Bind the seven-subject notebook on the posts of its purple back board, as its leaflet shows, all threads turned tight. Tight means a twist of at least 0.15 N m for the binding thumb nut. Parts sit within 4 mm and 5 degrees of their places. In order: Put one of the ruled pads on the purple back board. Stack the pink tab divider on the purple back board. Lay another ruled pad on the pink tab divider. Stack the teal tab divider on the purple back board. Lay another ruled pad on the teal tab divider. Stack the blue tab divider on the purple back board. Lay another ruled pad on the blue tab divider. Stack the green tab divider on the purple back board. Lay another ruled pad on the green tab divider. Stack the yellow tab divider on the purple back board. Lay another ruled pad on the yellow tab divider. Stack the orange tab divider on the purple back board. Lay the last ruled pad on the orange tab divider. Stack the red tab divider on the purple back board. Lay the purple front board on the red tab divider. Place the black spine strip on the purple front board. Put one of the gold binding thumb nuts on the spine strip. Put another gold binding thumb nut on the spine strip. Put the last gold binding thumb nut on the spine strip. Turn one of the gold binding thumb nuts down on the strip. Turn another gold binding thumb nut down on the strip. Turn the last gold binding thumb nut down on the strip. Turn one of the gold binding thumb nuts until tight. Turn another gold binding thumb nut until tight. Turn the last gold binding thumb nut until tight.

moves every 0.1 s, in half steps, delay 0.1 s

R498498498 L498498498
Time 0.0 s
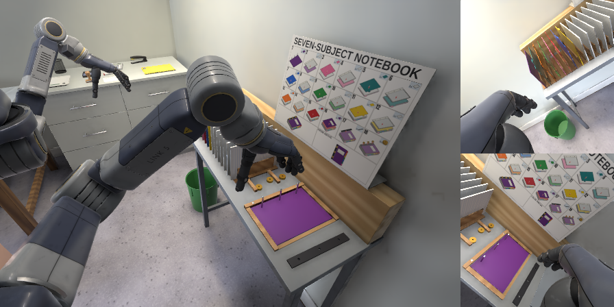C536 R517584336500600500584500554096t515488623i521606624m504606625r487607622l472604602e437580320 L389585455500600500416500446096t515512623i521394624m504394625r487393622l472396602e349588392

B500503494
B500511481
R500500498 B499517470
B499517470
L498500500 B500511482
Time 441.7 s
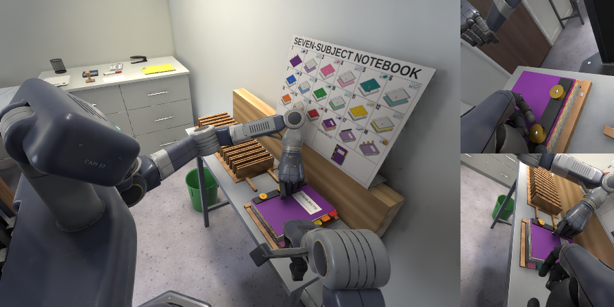C536 R532625314500600500499500600022t517521607i517573608m506544574r490541566l479539560e541625231 L541643380500600500514500599022t517479607i517427608m507456573r490459564l479462557e477614414

L498480500i499491507r500500502l500500501
Rt499496504 L496470499t499504504l500499501
L490460500500496500500t500501501
L483452502500488500500
L470454505500478500500e469486528
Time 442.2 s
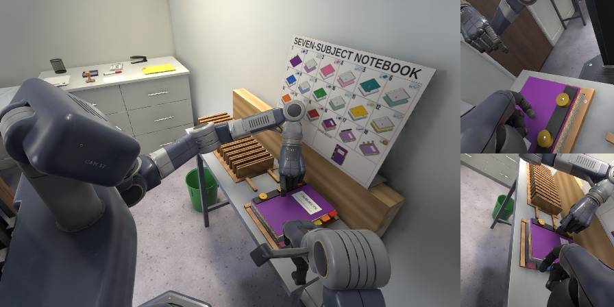C536 R532625314500600500499500600039t515510615i515584617m506544574r490541566l479539560e541625231 L540635380500600500512500599039t515491616i515416617m507456574r490459566l478461559e477611414

L457460507500468500500e449494542
L446468510500458500500e433502550
L438476511500452500500e418508553
L434480510498450500500e411508549
L434480510498448500500
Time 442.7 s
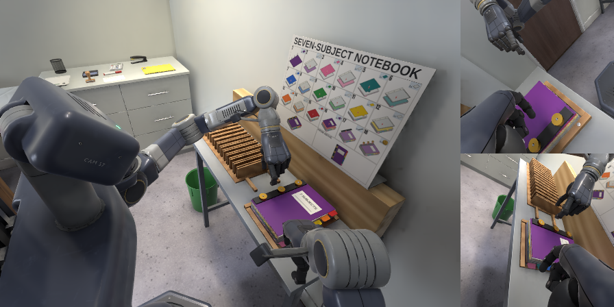C536 R532625314500600500499500600039t515510615i515584617m506544574r490541566l479539560e541625231 L525625383500600501470500595039t515491616i515416617m507456574r490459566l478461559e456610428

L434480510500448500500
L434480510500448500500
L436480510498448500500e414488517
L435480508498450502500e409480512
L435480508500450502500
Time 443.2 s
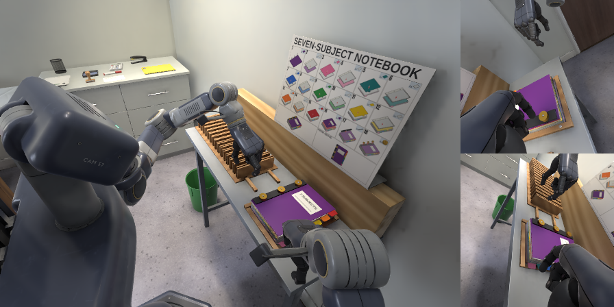C536 R532625314500600500499500600039t515510615i515584617m506544574r490541566l479539560e541625231 L507620385500600500428500569039t515491616i515416617m507456574r490459566l478461559e430608434

L436480510500450500500
L442482509500454500500
L452484505500462502500
L467488503500474502500
L479492503500484500500e471488493
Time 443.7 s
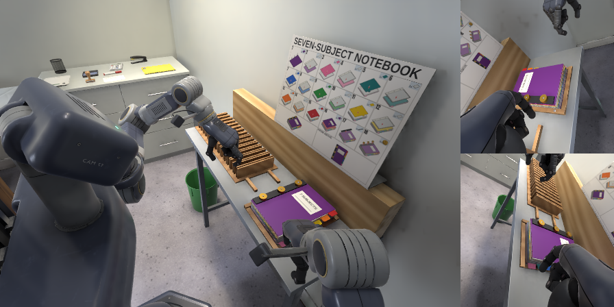C536 R531625314500600500499500600039t515510615i515584617m506544574r490541566l479539560e541625231 L493616387500600501407500536039t515491616i515416617m507456574r490459566l478461559e412603432

L489496502500492500500
hold
hold
L498500500
hold
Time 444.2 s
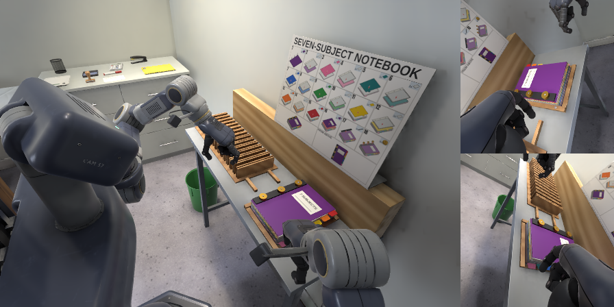C536 R532625314500600500499500600039t515510615i515584617m506544574r490541566l479539560e541625231 L492615387500600500406500533039t515491616i515416617m507456574r490459566l478461559e410602431

hold
hold
hold
hold
hold
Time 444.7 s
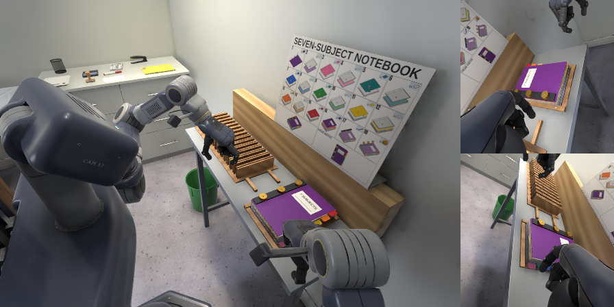C536 R532625314500600500499500600039t515510615i515584617m506544574r490541566l479539560e541625231 L492615387500600500406500533039t515491616i515416617m507456574r490459566l478461559e410602431

done
